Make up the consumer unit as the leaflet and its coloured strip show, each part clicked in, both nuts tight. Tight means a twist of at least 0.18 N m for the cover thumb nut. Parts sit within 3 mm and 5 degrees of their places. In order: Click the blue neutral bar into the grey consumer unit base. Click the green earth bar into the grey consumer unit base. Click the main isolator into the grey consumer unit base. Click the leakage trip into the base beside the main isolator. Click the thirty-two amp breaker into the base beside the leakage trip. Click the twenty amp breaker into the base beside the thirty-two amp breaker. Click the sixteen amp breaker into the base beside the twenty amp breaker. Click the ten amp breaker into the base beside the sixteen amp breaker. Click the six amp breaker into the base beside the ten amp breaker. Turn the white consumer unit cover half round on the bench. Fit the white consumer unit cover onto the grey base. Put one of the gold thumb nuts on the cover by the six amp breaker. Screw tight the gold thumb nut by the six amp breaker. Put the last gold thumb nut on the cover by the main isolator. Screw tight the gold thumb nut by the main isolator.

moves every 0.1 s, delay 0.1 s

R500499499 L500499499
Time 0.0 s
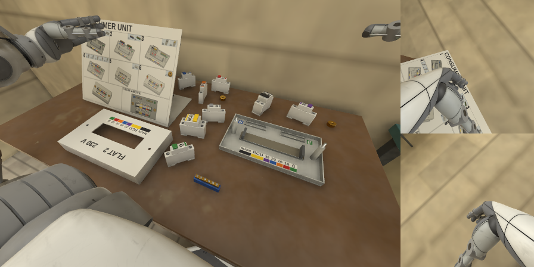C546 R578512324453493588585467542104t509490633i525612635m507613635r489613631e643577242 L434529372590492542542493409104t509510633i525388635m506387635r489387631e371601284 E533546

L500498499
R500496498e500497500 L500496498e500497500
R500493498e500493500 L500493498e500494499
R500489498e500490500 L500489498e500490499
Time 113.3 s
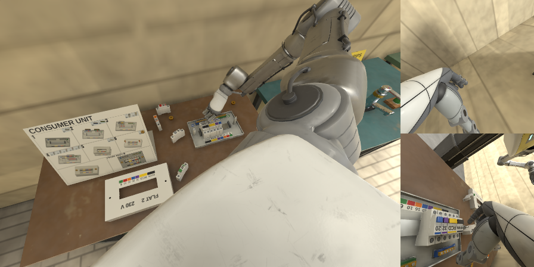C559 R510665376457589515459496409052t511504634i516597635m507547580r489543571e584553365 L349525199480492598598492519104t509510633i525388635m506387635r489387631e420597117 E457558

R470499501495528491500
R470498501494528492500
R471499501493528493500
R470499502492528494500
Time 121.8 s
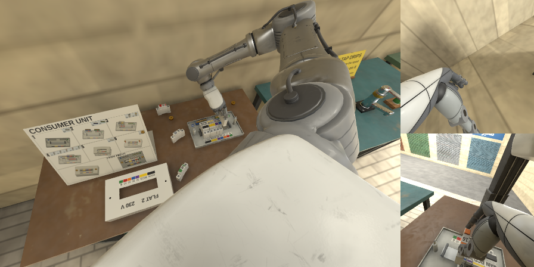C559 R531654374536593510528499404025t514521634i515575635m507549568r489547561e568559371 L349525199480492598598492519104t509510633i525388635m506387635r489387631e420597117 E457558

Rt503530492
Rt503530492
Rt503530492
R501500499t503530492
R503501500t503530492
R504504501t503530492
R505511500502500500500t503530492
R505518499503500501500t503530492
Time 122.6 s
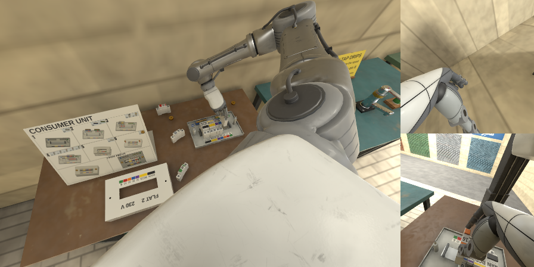C559 R532656374536593510528499404025t514521634i515575635m507549568r489547561e568561371 L349525199480492598598492519104t509510633i525388635m506387635r489387631e420597117 E457558

R504524497504500501500t503530492
R502527496505500502500t503530492
R501525496505499502500t503530492
R500520497503499501500t503530492
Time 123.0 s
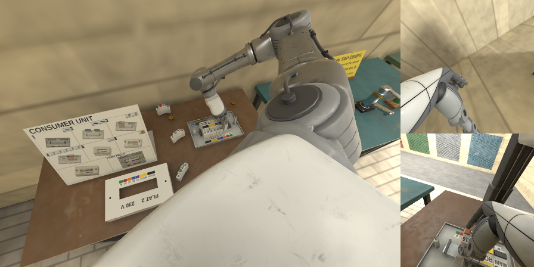C559 R533667373535592516528506404025t514521634i515575635m507549568r489547561e568566370 L349525199480492598598492519104t509510633i525388635m506387635r489387631e420597117 E457558

R500514498502500501500t503530492
R500509499t503530492
R500505500t502530492
R500502500500500500500t502530492
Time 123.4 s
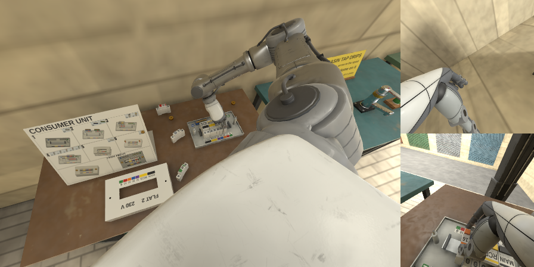C559 R532673373534592518528508404025t514521634i515575635m507549568r489547561e567570370 L349525199480492598598492519104t509510633i525388635m506387635r489387631e420597117 E457558

R500500501t502530492
R500500502499500500500t502530492
R500500502t502530492
R499500502t502530492
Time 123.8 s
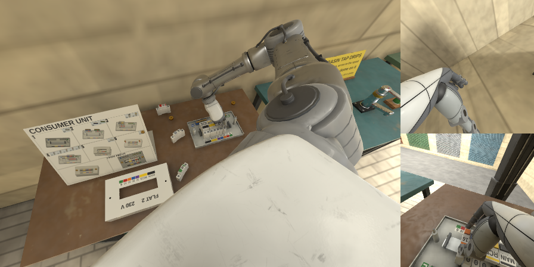C559 R532673374534592517528507404025t514521634i515575635m507549568r489547561e566570370 L349525199480492598598492519104t509510633i525388635m506387635r489387631e420597117 E457558

R499499502499500499500t502530492
R499500502498500499500t502530492i505471490
R499501503497500499500t502530492
R499501503496500499500t502530492
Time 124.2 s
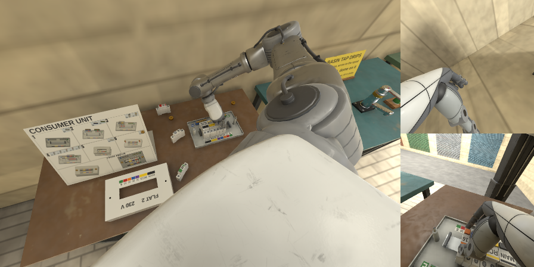C559 R532673375535592514528504404025t514521634i516575635m507549568r489547561e564571370 L349525199480492598598492519104t509510633i525388635m506387635r489387631e420597118 E457558

R499501502497500499500t502530492
Rt502530492
R500500500500500500500t502530492
Rt502530492
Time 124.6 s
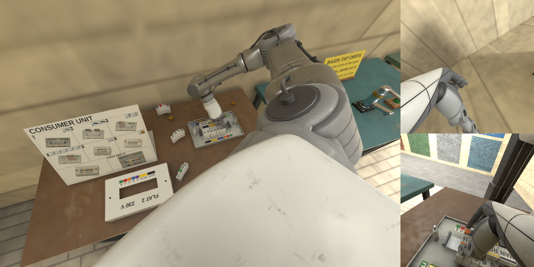C559 R531674375537592510529499404025t514521634i516575635m507549568r489547561e562572371 L349525199480492598598492519104t509510633i525388635m506387635r489387631e420597118 E457558

Rt502530492
Rt502530492
R501501500t502530492
R501503500t502530492
R501506500500500500500t502530492
R501510499t501530492
R501513499t502529492
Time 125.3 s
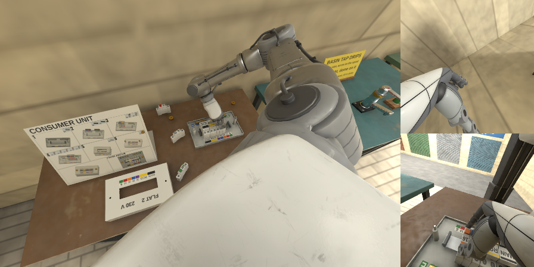C559 R531674375537592510528499404025t514521634i516575635m507549568r489547561e562573371 L349525199480492598598492519104t509510633i525388635m506387635r489387631e420597118 E457558

R501514500t503529492i505470490e495506500
Rt503529492
R501509500t503529492
R502505500t503529493
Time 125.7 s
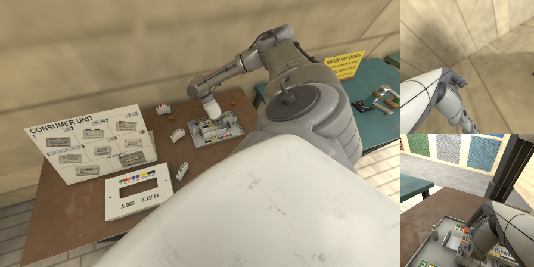C558 R531675376537592511528500404024t514521633i518575635m507549568r489547561e561573372 L349525199480492598598492519104t509510633i525388635m506387635r489387631e420597118 E457558

R502504500t503529493
Rt503529493
Rt503529492
Rt503529492
Rt503530492
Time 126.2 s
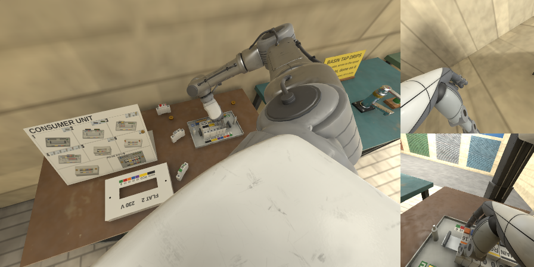C559 R531674375537592510528500404025t514521634i518575635m507549568r489547561e562573371 L349525199480492598598492519104t509510633i525388635m506387635r489387631e420597118 E457558

R501504500t503529493
R500503499500500500500t503529493
Rt503530492
Rt503530492
Rt503530492
Rt503530492
Rt501521496i501479494
Rt500506499i500494499
R500502500t500499500i501500500
R500501500i501501500
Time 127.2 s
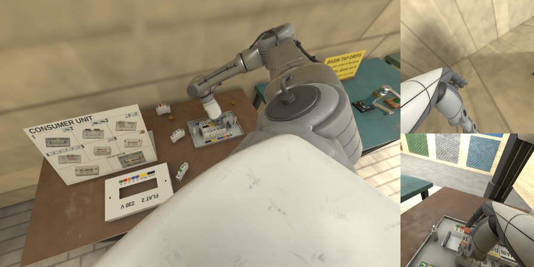C559 R531674375537592510527500404026t514520634i518575635m507549568r489547561e562572371 L349525199480492598598492519104t509510633i525388635m506387635r489387631e420597118 E457558

hold
R501500499t500499500i499500500
R501499499t499497500i500502500
R500496499t499493500i500508500m500499504r500498503
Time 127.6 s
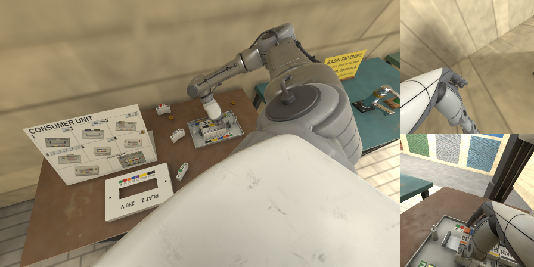C559 R531674375537592510528500404029t513518634i518578635m507549568r489547561e562572371 L349525199480492598598492519104t509510633i525388635m506387635r489387631e420597117 E457558

R499491500t499492500i499512500m500498507r500497507
R496484500500502501500t499492500i499512500m500498508r500497507
R490480501500504502500t499492500i499511500m499500507r500499506
R482481504499509504500t499494500i499508500m499501505r500500504
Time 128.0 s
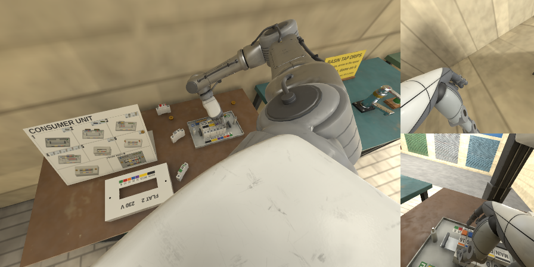C559 R529669375536593510526500403043t512509634i517591636m507546576r489543568e563570371 L349525199480492598598492519104t509510633i525388635m506387635r489387631e420597117 E457558

R473484507498514507500i499504500
R464491512498520510500t500499500
R459496514499524512500
R457499515500525513500e493502501
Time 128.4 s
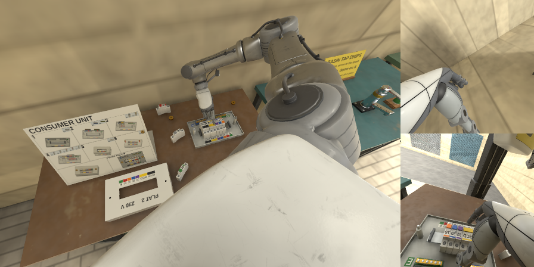C559 R516664378526596500502499400052t511504634i516597636m506547580r489544571e561568372 L349525199480492598598492519104t509510633i525388635m506387635r489387631e420597117 E457558

R456500514502526514500m500500501
R455499514503527514500
R456500513504526514500
R456500513506526513500
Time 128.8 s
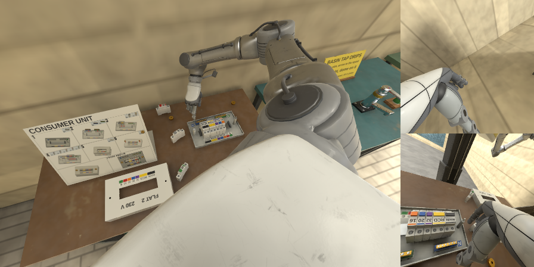C559 R495664385506600496464499407051t511505634i516597636m506547580r489544571e559570372 L349525199480492598598492519104t509510633i525388635m506387635r489387631e420597117 E457558

R456500513507527513500e505500499
R455500512508527512500e504500499
R455500512510527511500e503501499
R455501512511526510500e497498501
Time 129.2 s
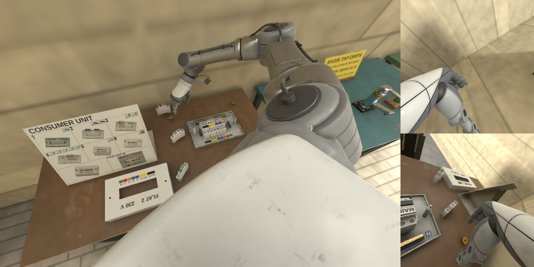C559 R474664391490599507430498428051t511505634i516597636m506547580r489544571e560571371 L349525199480492598598492519104t509510633i525388635m506387635r489387631e420597117 E457558

R456500512511525509500
R463500509510522507500
R469499505509517506500
R474499501507513506500e500525494
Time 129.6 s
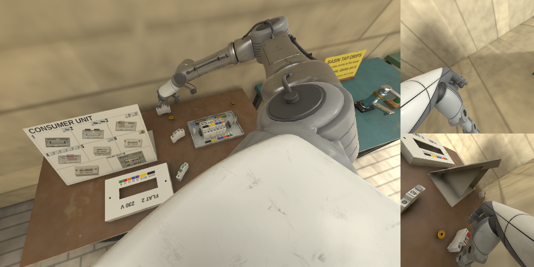C559 R457664397487596526410499457051t511505634i516597636m506547580r489544571e555569373 L349525199480492598598492519104t509510633i525388635m506387635r489387631e420597117 E457558

R480500500506510505500e506539489
R488501502505508503500e505534489
R495500501e503519493
hold
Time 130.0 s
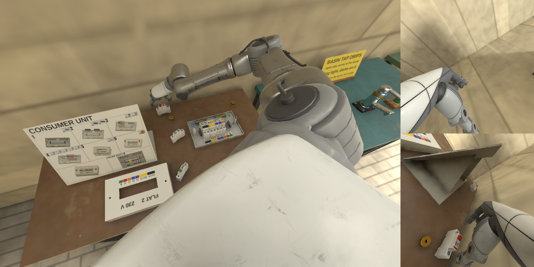C559 R448664398486593534405497470051t511505634i516597636m506547580r489544571e555580370 L349525199480492598598492519104t509510633i525388635m506387635r489387631e420597117 E457558

hold
hold
hold
hold
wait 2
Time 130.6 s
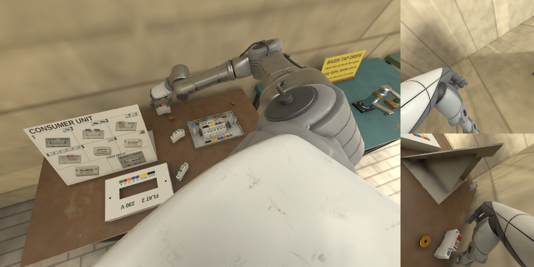C559 R448664398486593535405497469051t511505634i516597636m506547580r489544571e556582369 L349525199480492598598492519104t509510633i525388635m506387635r489387631e420597117 E457558

hold
R500505502t500503500i500498500
R499512504t501506500i500495500
R498519507t501509500i500492500
R498523508t502510500i500490500
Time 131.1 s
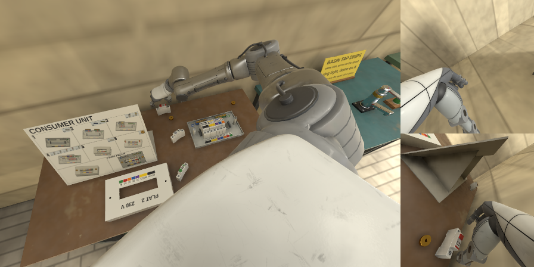C559 R448668399486593535405497469045t512509634i516593636m506547580r489544571e554583369 L349525199480492598598492519104t509510633i525388635m506387635r489387631e420597117 E457558

R498520507t502511500i500490500
R499513505t501509500i500489500
R500505502t501508501i500489500
Rt499496500i500499500
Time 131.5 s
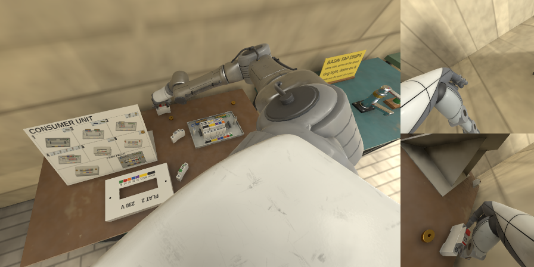C559 R447675402486593535405497469027t514521634i516580636m506547580r489544571e549586369 L349525199480492598598492519104t509510633i525388635m506387635r489387631e420597117 E457558

Rt499500500i500496499m500500499
Rt500508498i501490497m500500496r500500497
Rt501519496i502480495
Rt501518496i502483496m500500497r500500497
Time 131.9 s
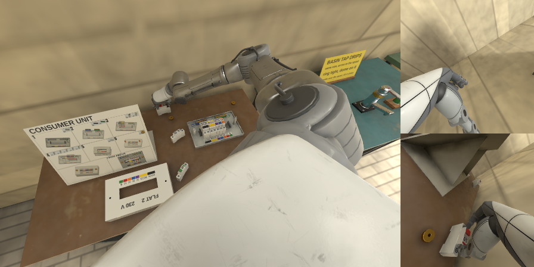C559 R447675402486593535405497469025t514520634i517576635m506547578r489544569e549586369 L349525199480492598598492519104t509510633i525388635m506387635r489387631e420597117 E457558

Rt501517497m500500497r500500497
Rt501516497i502483496m500500497r500500497
Rt501516497m500500497r500500497
Rt501517497m500500497r500501497
